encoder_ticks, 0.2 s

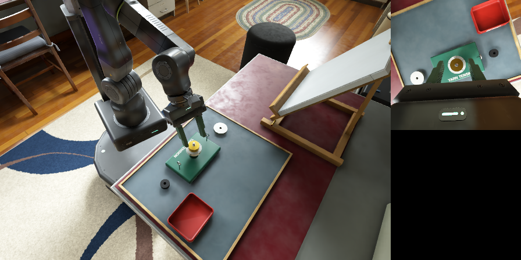R joints -25 6 109 -15 41 -148, 469 83 130, 45 3 -89, 6 -100 0, 54. Torso joints 192. Camera 797 -129 670, -51 34 -79, 54 84 1
1758,2121,3283,1876,2510,359,54,192

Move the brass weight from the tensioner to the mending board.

1759,2122,3284,1876,2509,358,54,192
